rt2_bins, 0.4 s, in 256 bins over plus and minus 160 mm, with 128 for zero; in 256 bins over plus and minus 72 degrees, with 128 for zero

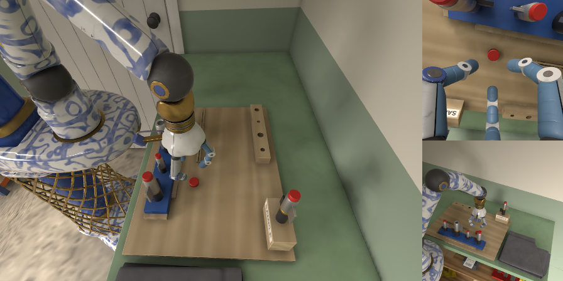R 446 -177 963, -1 0 -100, 34 94 0, 48, tips 0 -32 146, 28 16 146, -28 16 146. Base. Camera 532 -466 1402, -6 64 -76, 100 4 -4

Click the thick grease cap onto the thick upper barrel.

0 131 129 87 128 128 121 168 128 128 128 128 128 128 128 128 128 128 128 128
